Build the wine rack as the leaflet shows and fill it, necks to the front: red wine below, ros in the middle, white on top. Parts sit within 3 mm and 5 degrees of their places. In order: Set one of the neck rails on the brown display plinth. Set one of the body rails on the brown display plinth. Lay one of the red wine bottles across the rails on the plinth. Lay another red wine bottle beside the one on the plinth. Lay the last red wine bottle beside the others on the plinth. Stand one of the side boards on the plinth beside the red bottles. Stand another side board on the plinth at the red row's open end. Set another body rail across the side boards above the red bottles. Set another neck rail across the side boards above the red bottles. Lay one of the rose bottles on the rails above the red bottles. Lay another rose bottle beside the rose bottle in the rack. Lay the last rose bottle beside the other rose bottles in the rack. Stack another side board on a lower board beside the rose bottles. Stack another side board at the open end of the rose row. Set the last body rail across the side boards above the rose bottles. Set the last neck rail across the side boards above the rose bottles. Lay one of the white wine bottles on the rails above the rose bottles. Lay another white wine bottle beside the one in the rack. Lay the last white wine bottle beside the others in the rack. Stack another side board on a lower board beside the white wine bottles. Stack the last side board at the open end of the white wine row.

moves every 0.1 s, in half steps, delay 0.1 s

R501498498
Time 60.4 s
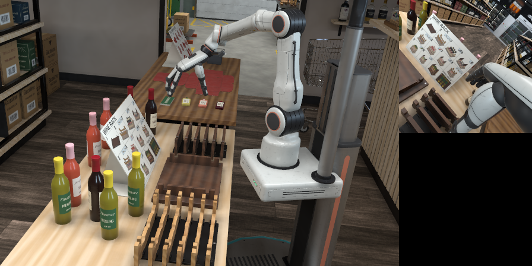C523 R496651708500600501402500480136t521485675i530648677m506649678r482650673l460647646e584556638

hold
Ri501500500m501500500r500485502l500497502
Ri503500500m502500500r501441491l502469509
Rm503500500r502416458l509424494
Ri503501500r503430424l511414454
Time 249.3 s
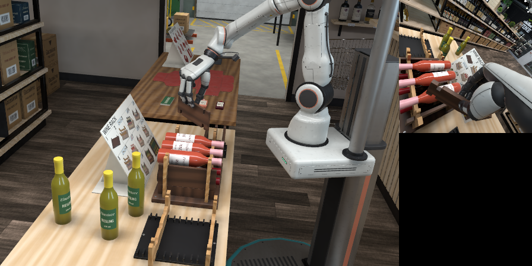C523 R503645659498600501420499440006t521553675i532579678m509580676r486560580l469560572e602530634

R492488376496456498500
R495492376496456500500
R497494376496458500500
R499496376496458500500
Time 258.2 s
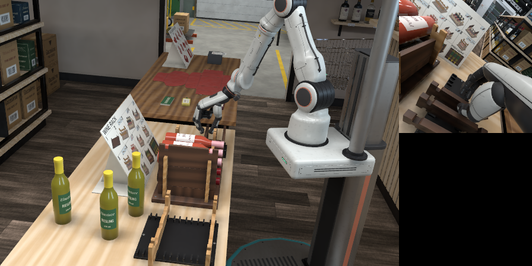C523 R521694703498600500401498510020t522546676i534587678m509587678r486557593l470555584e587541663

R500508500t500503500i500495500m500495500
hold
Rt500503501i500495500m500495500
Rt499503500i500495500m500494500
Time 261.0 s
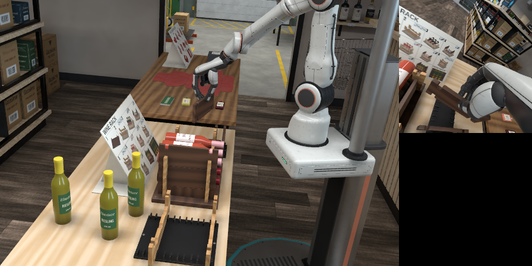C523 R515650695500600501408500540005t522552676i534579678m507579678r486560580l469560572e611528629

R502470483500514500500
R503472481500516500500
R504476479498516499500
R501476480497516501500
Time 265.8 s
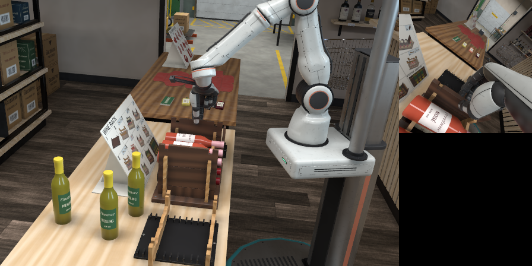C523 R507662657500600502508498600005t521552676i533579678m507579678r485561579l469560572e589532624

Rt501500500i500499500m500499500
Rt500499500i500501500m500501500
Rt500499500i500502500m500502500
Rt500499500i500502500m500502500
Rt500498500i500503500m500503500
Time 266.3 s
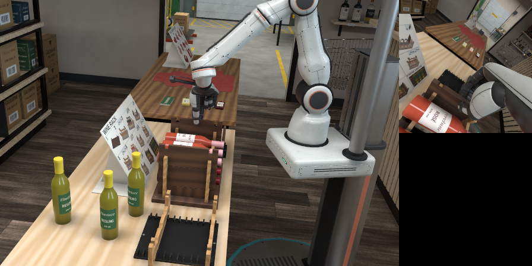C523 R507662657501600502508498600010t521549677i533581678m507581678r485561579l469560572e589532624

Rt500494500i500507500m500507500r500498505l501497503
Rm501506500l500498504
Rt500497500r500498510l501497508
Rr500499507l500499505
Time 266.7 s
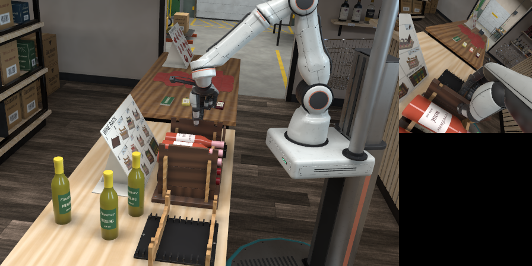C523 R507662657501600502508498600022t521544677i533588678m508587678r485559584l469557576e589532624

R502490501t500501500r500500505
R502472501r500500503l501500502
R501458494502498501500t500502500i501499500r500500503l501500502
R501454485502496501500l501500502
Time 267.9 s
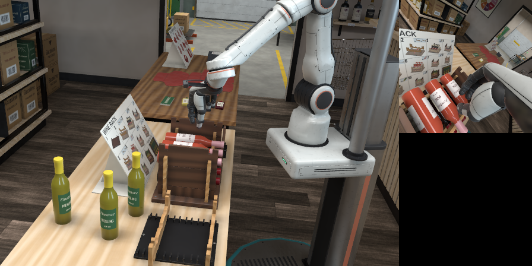C523 R507650618499600506466494594020t521546677i534587678m508588678r486557594l470555584e602529620

R507500378496458500500
R510498377495458502500
R514500379496456503500
R519508377497456501500
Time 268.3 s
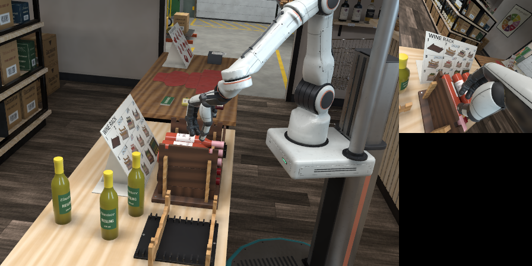C523 R509650591496600506438493578020t521546677i534587678m508588678r486557594l470555584e603529617

R521524382496458500500
R520544388496458500500
R520562397495462497500
R521572403496464495500
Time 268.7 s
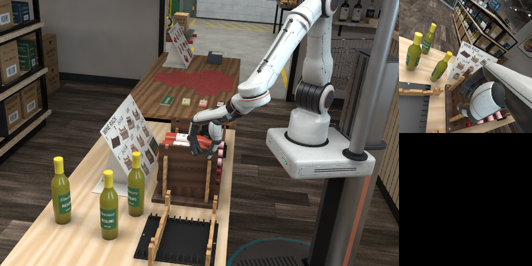C523 R514657565494600505417492555020t521546677i534587678m508588678r486557594l470555584e602531610

R522578406496464495500
R520578409493464496500
R521578412493464496500
R522580414495464497500
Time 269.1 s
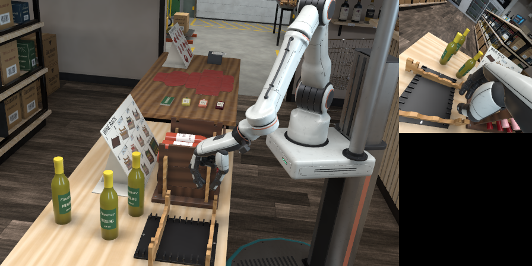C523 R518674544496600503405496531020t521546677i534587678m508588678r486557594l470555584e595535597

R518580426496470498500
R513578448496480498500
R509566471495488497500
R503548490496494498500
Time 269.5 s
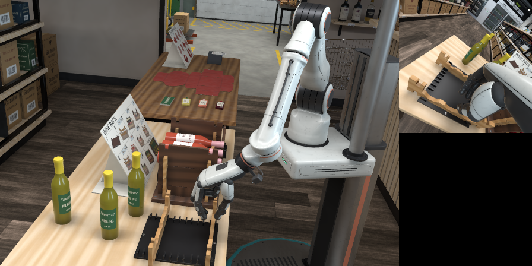C523 R522692529498600502401498512020t521546677i534587678m508588678r486557594l470555584e589544583

R500530500
R501512503497500501500
hold
hold
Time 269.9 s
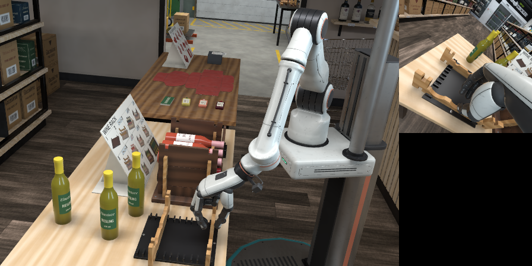C523 R522697528498600501401498511020t521546677i534587678m508588678r486557594l470555584e587547578

hold
hold
hold
R500500504
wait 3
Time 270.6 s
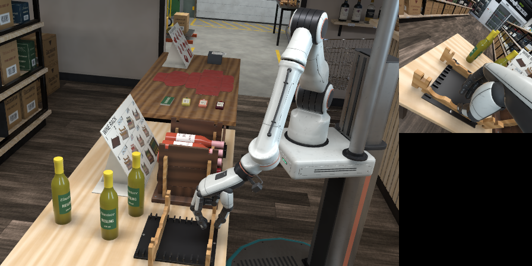C523 R522697529498600500401498511020t521546677i534587678m508588678r486557594l470555584e587547578

R504516502
R508536502
R508542502
R505538503
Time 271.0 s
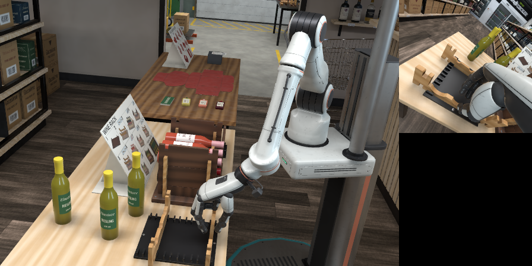C523 R523703529499600501401498511020t521546677i534587678m508588678r486557594l470555584e586549576

R505530503
R504526502t500501500i500499500m501499500
R502522501i500498500m501498500
R501520503t500503500i500497500m500496500
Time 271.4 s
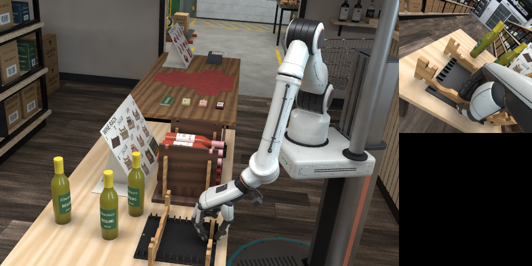C523 R524710529498600501401498511020t521546677i534587678m509587678r486557594l470555584e583554572

R501510503t500505500i500494500m500494500
Rt500505500i500494500m500494500
R502498501t500505500i500494500m500494500
Rt500501500i499498500m500498499
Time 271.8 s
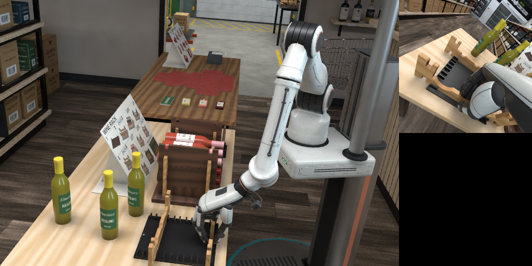C523 R524712529498600501401498511010t521550677i534581679m509582679r486557594l470555584e582556570

Rt502515495i498492497m499492496r500501498l500501499
Rt504530488i496485494m499485492r500500496l501501496
Rt505541481i496479491m498480489r500500496
R501494503r500500496l501501496
R501480503i496479491m498479489r500500496l501501497
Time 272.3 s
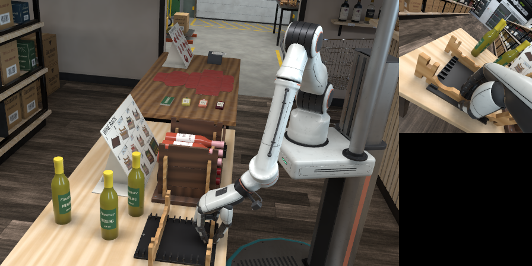C523 R524712529498600501401498511006t521553676i534580678m509581678r486557590l470556581e582556570

R501462503r500501496l501501497
R501450503r500501496l500501497
R499444502
R495434504500504500500r500501496l500501497
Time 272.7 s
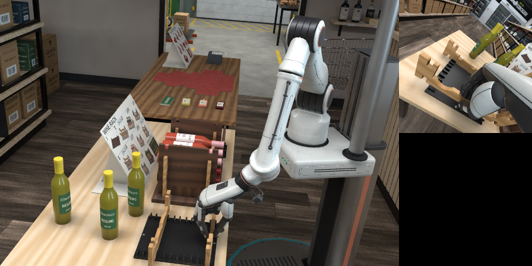C523 R524705529498600500401498511005t521554676i534580678m507580678r486558586l470558577e585551574

R489426512500512500500
R478416529500530500500i495478491r500501496l500501497
R470412545502544501500
R470420554503552499500r499502498
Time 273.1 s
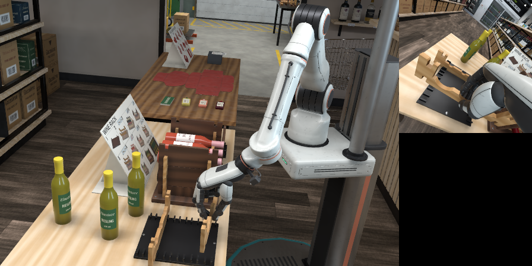C523 R521689532497600500403497522005t521554676i534580678m507580678r486558582l469559574e589543583

R476430555502554496500
R481434558502554496500
R482436561502556496500
R480436564501556498500
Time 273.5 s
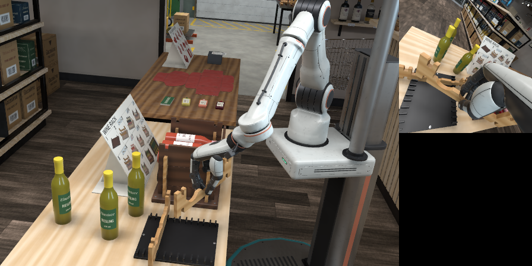C523 R515673543499600501419499559005t521554676i533580678m507580678r486560580l469559573e590539590

R479436566503556499500
R477436569503556499500
R476444568504556502500
R476452568504556502500
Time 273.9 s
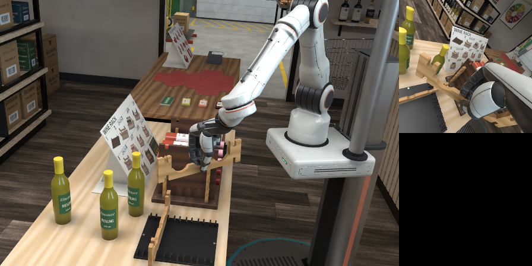C523 R511659557500600501450499587005t521554676i533580678m507580678r485560580l469559573e589538595

R476460568502556501500t504539482i496478490r500501499
R477468567502556501500
R475476566503556499500
R476484564503554499500
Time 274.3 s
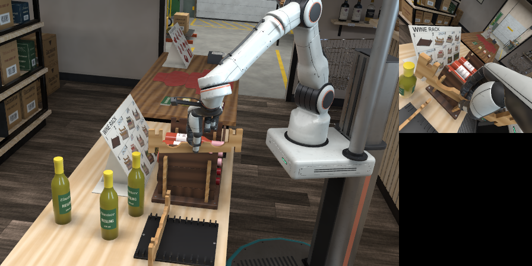C523 R505650572499600501491499600005t520553676i534579678m507580678r486560580l469559573e584538598

R476486564501556498500
R478490563501556498500
R478492563502554501500
R478494563502554501500
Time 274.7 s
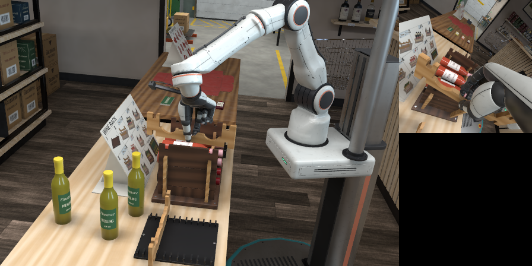C523 R500647585501600501532499595005t520553676i534579678m507580678r486561579l469559573e575542601

R478494563501554498500
R478496563501554498500
R481498562502554501500
R481498562501554503500
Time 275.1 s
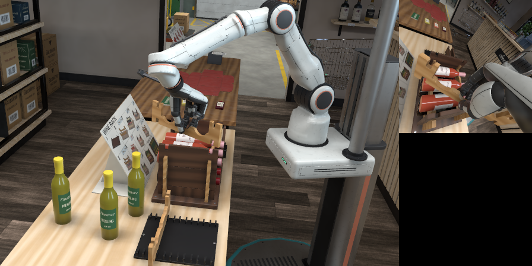C523 R495646598502600501568498573005t520553676i534579678m507580678r486561579l469559573e565546605

R481498558499554502500
R481500558500554500500
R482502556500552500500
R482502556499554502500
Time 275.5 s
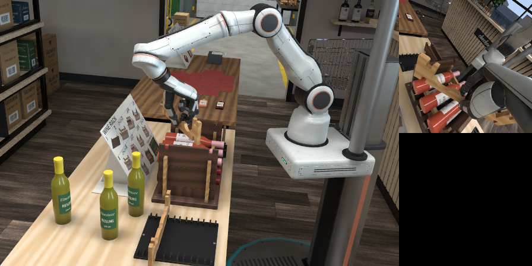C523 R490646611502600501592498538005t520553676i534579678m507580678r486561579l469559573e557551613

R483504554499552502500
R485508546500544500500
R487512538500536500500
R495520522499522502500
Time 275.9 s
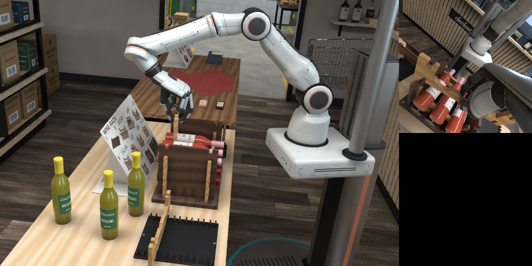C523 R486648623502600500600498500005t520553676i534579678m507580678r486561579l469559572e551556622

R500528509499508502500
R502518501
R502504501t504539482i495478490
hold
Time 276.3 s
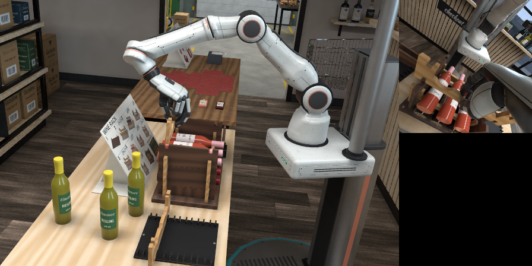C523 R485653626502600500599498489005t520553676i534579678m507580678r486561579l469559572e549558625

hold
hold
hold
R503498499
R504498497
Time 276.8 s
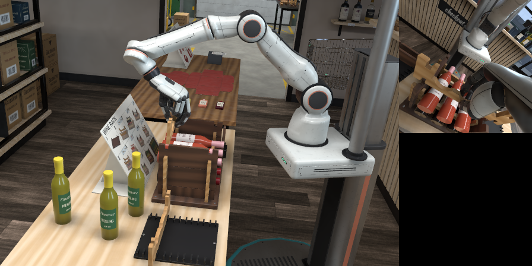C523 R485653626502600500599498490005t520553676i534579678m507580678r486561579l469559572e549558625

hold
hold
hold
R499510506499506497500
R495524509498508495500
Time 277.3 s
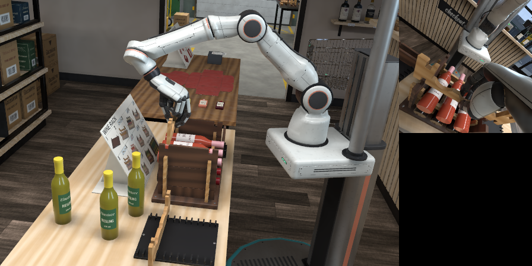C523 R485653625502600500599498490005t520553676i534579678m507580678r486561579l469559572e549558624

R498530508
R501526503500502500500
R502522501
R502522501
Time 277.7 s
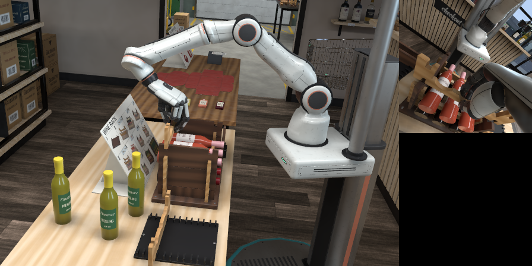C523 R484659627505600499599495486005t520553676i534579678m507580678r486561579l469559572e545562626

R502524501i494477490
R502524501
R502522501
R502518501
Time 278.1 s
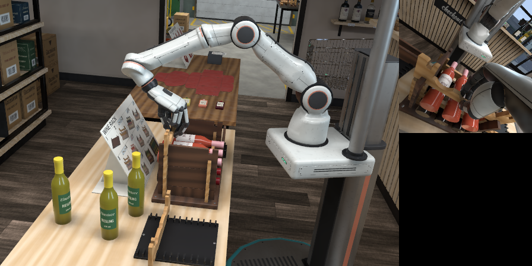C523 R484665627505600499599495486005t519553676i532579678m507580678r486561579l469559572e544564626

R502510501
hold
hold
Rt504530488i498483493m501484492
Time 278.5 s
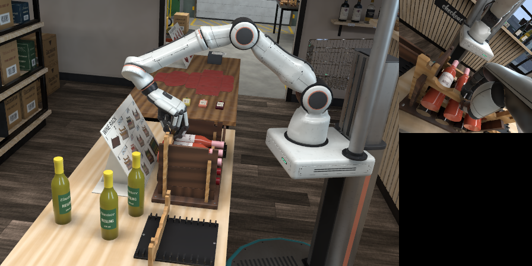C523 R484667627504600499599496486006t519553676i532579678m507581678r486561579l469559572e543565626

Rt501510497i500494498m501494498
Rt500499500i500501500m499500500
Rt500499500m499501500
R502502501t500499500i499502500m499502500
Rt500499500i499502500m500502500
Rt500495500i500506500m500505500r500499502l500499502
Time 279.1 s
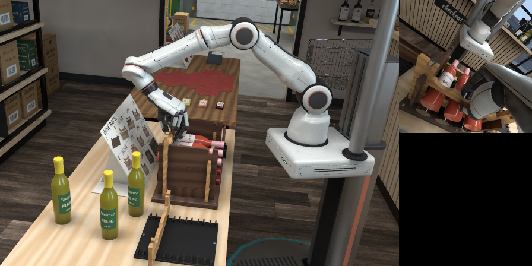C523 R484667627504600499599496486011t519550676i532582678m506583679r486561579l469559572e543565626

Rt501493500i501506500m501506499r500496504l500500504
Rt502495500i502505500m502504499r500498508l500499505
Rr500499506l502496506
R503494499r500500504l501497507
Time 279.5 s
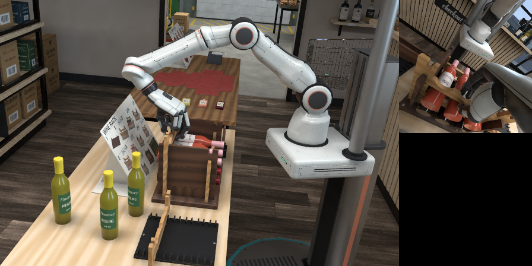C523 R484668627504600499599496486023t520544676i533588678m508588678r486558586l469558577e543565626

R503480499r500500503
R502462501t501500500i500499500r500499506l500500504
R504448500500498500500t501504499i500497499m500499499r500500504
R506444497500492500500t500501500i500499500m501499500r500500504
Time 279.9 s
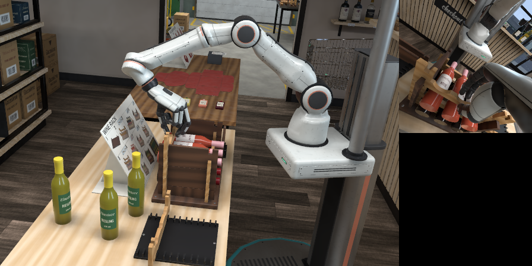C523 R484662627504600499599496486022t521544676i533588678m508588678r486557592l469555584e545563626

R512446486500476500500t500503500i500498500r500500501l501500500
R518452473498462499500t501507498i500497499m500497499r500501497l501501497
R522464466499454497500t500499500i500501500m500499500r500500501l501500500
R523476465500448496500m500500501r500500501
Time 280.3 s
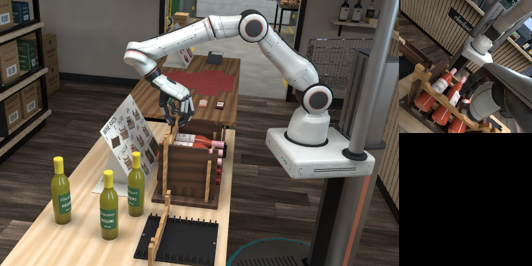C523 R487651623504600498600496507014t522550675i533585677m509586677r486558592l470556583e550557622

R524482463500446496500i500502501
R522484462500446496500m500501500
R519488460500446496500
R518490457500446496500
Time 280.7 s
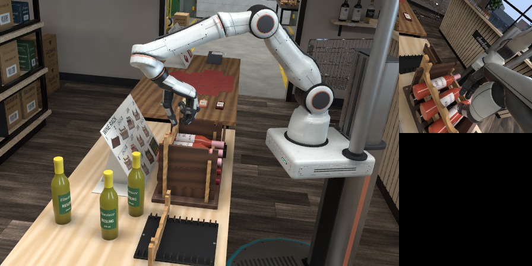C523 R491647615507600500588494547020t521546676i533587678m509587678r486557594l470555584e556552614

R517492455498446495500
R513494453497448496500
R510496451498448499500
R508498450498446499500
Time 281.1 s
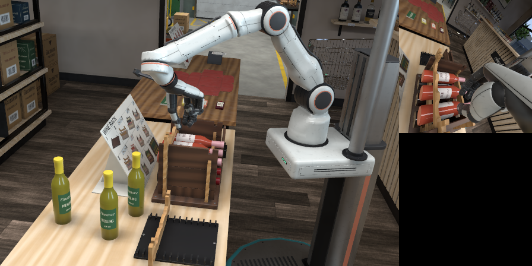C523 R494646604509600501562493578020t521545676i533587678m509587678r486557594l470555584e563548607

R506500449498446499500
R504502448498448499500
R503506447498448499500
R500510448498448499500
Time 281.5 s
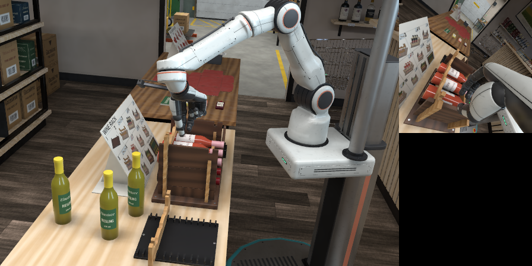C523 R495646593509599504525493597020t521545676i533587678m509587678r486557594l470555584e570544602

R501512446498448499500
R497516444497446501500
R495522441497446501500
R494526438497448501500
